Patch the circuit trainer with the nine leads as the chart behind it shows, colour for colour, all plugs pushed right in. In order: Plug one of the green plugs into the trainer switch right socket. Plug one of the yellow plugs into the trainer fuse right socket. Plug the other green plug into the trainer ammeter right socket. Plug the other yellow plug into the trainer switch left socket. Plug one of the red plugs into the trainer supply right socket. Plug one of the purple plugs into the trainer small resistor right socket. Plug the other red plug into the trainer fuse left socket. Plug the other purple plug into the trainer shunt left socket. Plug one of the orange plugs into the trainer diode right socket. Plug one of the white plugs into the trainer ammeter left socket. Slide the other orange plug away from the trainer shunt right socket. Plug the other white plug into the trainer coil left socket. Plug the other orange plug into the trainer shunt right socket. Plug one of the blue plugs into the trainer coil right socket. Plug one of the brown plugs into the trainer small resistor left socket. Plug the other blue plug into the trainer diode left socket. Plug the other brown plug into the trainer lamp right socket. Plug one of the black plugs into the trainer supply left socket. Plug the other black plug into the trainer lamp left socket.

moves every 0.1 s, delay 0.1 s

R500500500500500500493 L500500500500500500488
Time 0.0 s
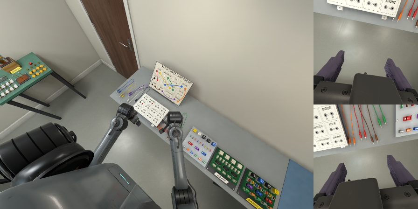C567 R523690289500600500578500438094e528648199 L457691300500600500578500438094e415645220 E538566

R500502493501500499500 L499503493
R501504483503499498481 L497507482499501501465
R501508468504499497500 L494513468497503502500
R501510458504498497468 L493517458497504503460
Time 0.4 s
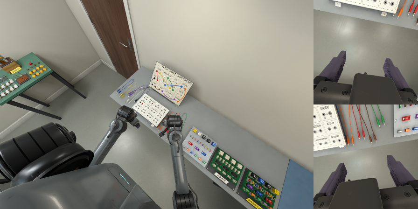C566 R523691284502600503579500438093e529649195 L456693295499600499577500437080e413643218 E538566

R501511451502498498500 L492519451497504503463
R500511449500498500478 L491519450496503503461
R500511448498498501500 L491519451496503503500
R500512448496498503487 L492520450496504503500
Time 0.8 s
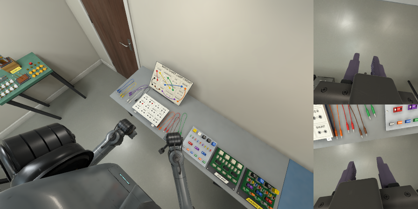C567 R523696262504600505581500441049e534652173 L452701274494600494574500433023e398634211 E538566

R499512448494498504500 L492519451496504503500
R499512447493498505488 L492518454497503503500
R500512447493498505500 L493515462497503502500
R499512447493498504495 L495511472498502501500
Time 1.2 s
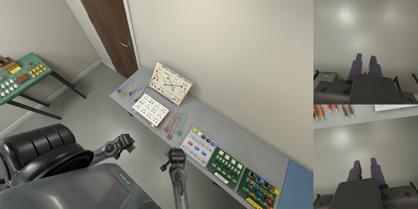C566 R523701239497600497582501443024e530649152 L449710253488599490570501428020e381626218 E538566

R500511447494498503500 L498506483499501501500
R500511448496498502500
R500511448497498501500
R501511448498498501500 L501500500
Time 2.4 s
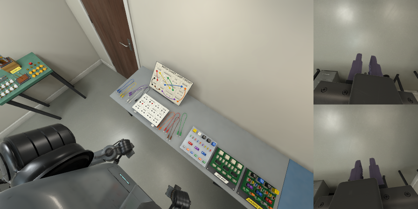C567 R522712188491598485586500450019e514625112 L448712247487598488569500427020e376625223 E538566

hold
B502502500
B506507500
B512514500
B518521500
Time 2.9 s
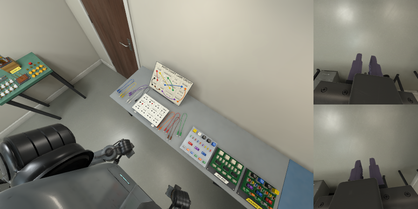C567 R522712187491598485586500450019e515625113 L448712247487598488569500427020e376625223 E538566

B524527500
B529533499
B533538499
B537542500
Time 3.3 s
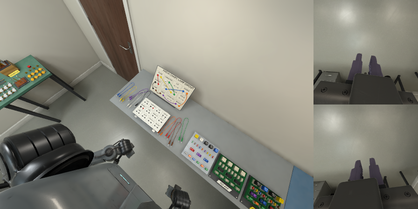C567 R522712188491598485586500449019e515625113 L448712247487598488569500427020e376625224 E538566

B540546500
B542549499
B544550499
B545551500
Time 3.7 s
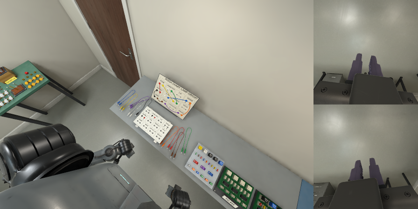C567 R522712188491598485586500449019e515625113 L448712247487598488569501427020e376625224 E538566

B545551500
B544550499
B542548499
B540545500
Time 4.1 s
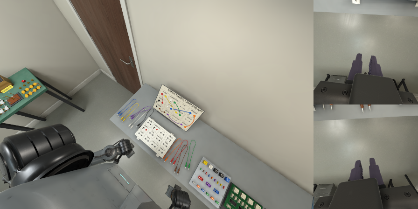C566 R522712188491598485586500449019e515625112 L448712247487598489569501427020e376625223 E538566

B537542500
B533538500
B528532499
B523526499
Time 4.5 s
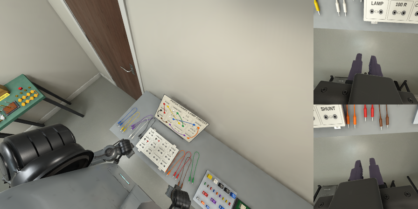C566 R522712188491598485586500449019e515625112 L448712247487598488569501427020e376625223 E538566

B517520500
B512514500
B506507500
hold
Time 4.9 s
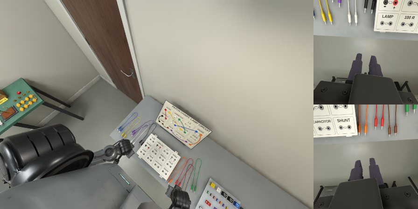C566 R522712188491598485586500450019e515625113 L448712247487598488569501427020e376625223 E538566

hold
hold
hold
hold
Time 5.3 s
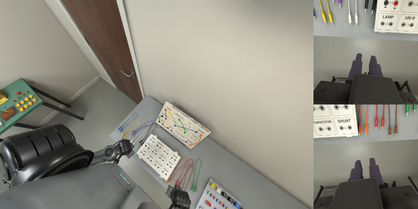C567 R522712188491598485586500450019e515625113 L448712247487598488569500427020e376625223 E538566

hold
E490501
E465502
E432504
E404506
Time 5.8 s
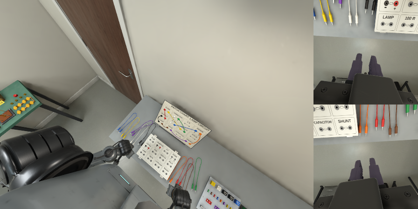C567 R524712189492598485589500454019e520625113 L447712245488598488572500431020e377625218 E536567

E389507
E392506
E414505
E447503
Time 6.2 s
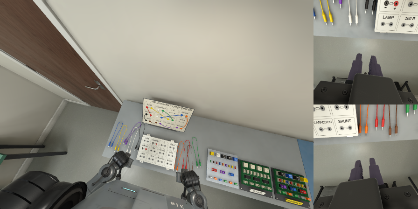C568 R542711205499598483600500495019e570624134 L448711222494598484595500468020e396624168 E511568

hold
hold
hold
hold
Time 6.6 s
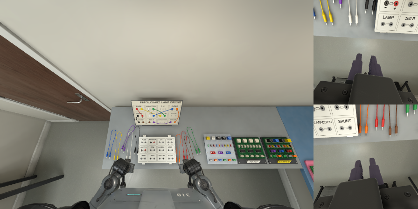C569 R547711213503598483599500514019e587624149 L451711214497598483599500486020e410624151 E500569

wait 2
R500501500 L500501500
R500506500e500506500 L500506500e500506500
R500514500e500515500 L500514500e500515500
R500520500e500521500 L500520500e500521500
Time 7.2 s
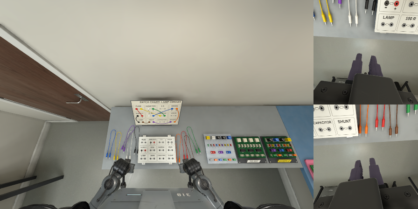C569 R547712213503598483599500514019e587623149 L451712213497598483599501486020e410623150 E500569

R500521500e500521500 L500521500e500521500
R500518500e501518500 L500517500e499518500
R500510500e501511500 L500510500e499511500
hold
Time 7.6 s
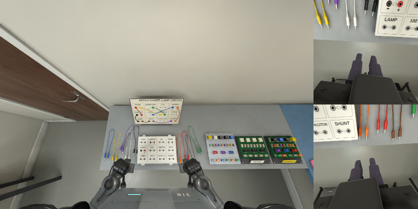C569 R547711213503598483599500514019e587623150 L451711213497598483599500486020e410624150 E500569

hold
hold
hold
R508504507498499500500
R517509514495498499500
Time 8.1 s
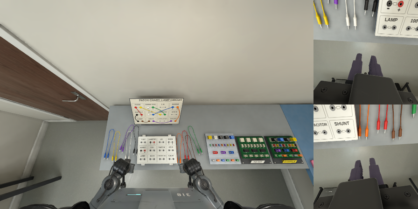C569 R547711213503598483599500514019e587624149 L451711213497598483599500486020e410624150 E500569

R524514520493498499500
R530517524492498498500
R533520526490497498500
R535522528490497498500
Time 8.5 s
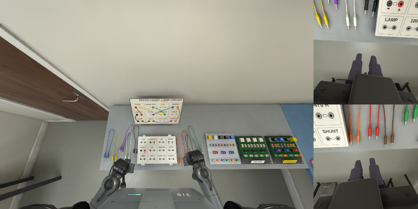C569 R559718222505596472598500518019e568635157 L451711213497598483599501486020e410624150 E500569

R534523528491497498500
R533525526491497497500
R533527525491497497500
R532528525491497497500
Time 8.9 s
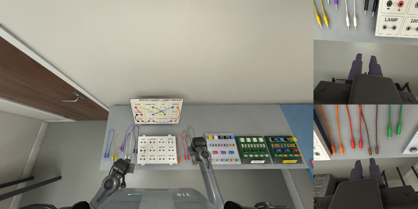C569 R572727233509591460598500521019e567644171 L451711213497598483599501486020e410624150 E500569

R528528523491497498500
R525527520492497498500
R519522514494498498500
R512515509496498498500
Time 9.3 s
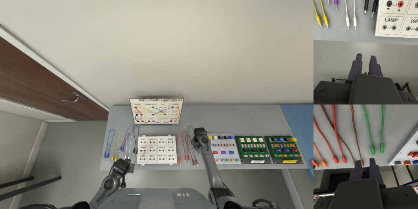C569 R584740243514584448597500526019e573649193 L451711213497598483599501486020e410624150 E500569

R505508504
hold
hold
hold
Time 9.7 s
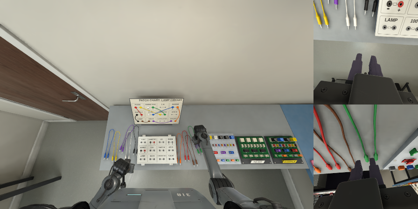C569 R588744245516582445596500527019e574650200 L451711213497598483599500486020e410624150 E500569

R502502496497500499500
R503503490493500498500
R504504486491500498500
R505505484489500497500
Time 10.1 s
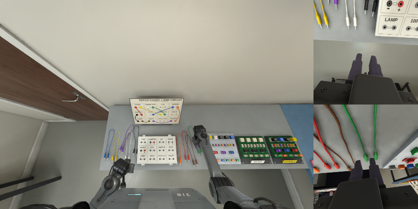C569 R588745243517579441596500528019e575650201 L451711213497598483599500486020e410624150 E500569

R505507484488500497500
R504509485490500497500
R502512490494499498500
R501513495
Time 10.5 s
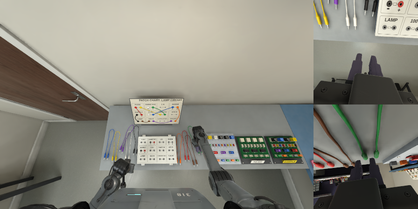C569 R591749236521567428596500528019e576650210 L451711213497598483599501486020e410624150 E500569

R500508499
hold
R500501500500500500500
R500501500500500500481
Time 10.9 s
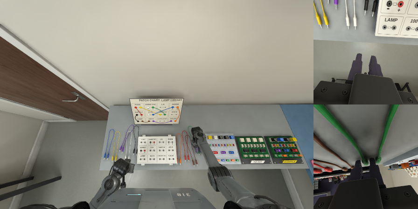C569 R591751235521566428596500528019e575650212 L451711213497598483599500486020e410624150 E500569

hold
hold
hold
hold
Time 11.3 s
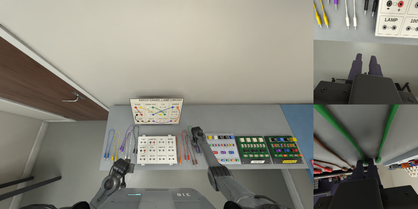C569 R591751235521565427596500528011e575650213 L451711213497598483599500486020e410624150 E500569

hold
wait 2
R499492500504500501500 L490505505497499500500
R497481501508500503500 L479511511494498501500
R494472500512500504500 L471517513491497501500
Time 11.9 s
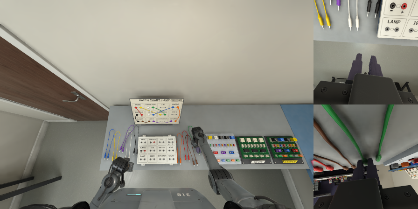C569 R590749236521569430596500528010e576650209 L448713215497598480599500487020e415625149 E500569

R488468501515501504500 L461522519489497501500
R482468501516501505500 L459525519488496501500
R479469501517500505500 L460528519489496501500
R474471500517500505500 L461530519489496501500
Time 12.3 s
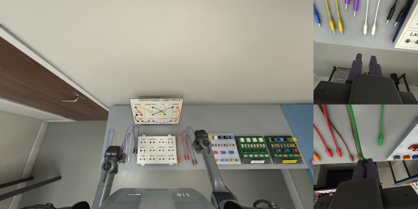C569 R584735236515584448596500528010e574648187 L432723223498593464600499492020e436635157 E500569

R471473499517500505500 L462532519489497501500
R468476500517501505500 L465533518489497501500
R465479500517501505500 L469532515490497501500
R462482500517500505500 L477525511492497501500
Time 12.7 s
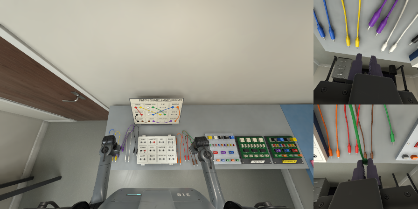C569 R571724236508595471596500527010e567642168 L416737230500586448600499498020e434646178 E500569

R461485499517500505500 L486518507495498501500
R460488499518500505500 L494510503
R457490499518500505500 L499503501499500500500
R456494499517500506500e551487501
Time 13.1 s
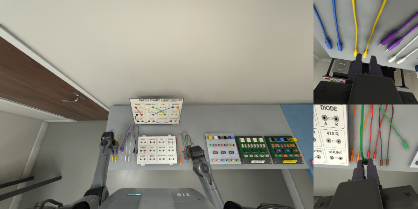C569 R553718236502600498596499527010e572634155 L411744233500582443600500500020e430650191 E500569

R456497500517500506500e544493512
R456501499517501506500e526500515
R458504498517501505500e506504509 L499500499
R461508499518500504500
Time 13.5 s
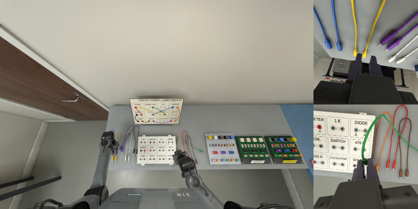C569 R534717235493597523596500526010e590630159 L411744233500582442600500500020e430650192 E500569

R464510501518500504500
R469514502517500505500
R473518503517500505500
R480522504517500505500
